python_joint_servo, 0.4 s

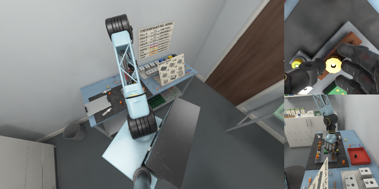R joints 43 50 -12 105 20 26 102, 456 -509 84, 0 -1 -100, -99 -17 0, 24, tips 0 -22 175, 30 18 177, 0 26 178, -30 18 177. Torso joints 627. Base. Camera -24 141 967, 28 -50 -82, -87 -50 0
arm.servo_j([0.751, 0.875, -0.202, 1.836, 0.343, 0.461, 1.781])
arm.gripper.move(0.024)
arm.move_thumb(0.000, -0.022, 0.175)
arm.move_index(0.030, 0.018, 0.177)
arm.move_middle(0.000, 0.026, 0.178)
arm.move_ring(-0.030, 0.018, 0.177)
torso.move(0.627)
base.move(0.000, 0.000, 0.000)

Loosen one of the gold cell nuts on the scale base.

arm.servo_j([0.912, 0.860, 0.003, 1.841, -0.006, 0.436, 1.180])
arm.gripper.move(0.009)
arm.move_thumb(0.000, -0.016, 0.173)
arm.move_middle(0.000, 0.017, 0.176)
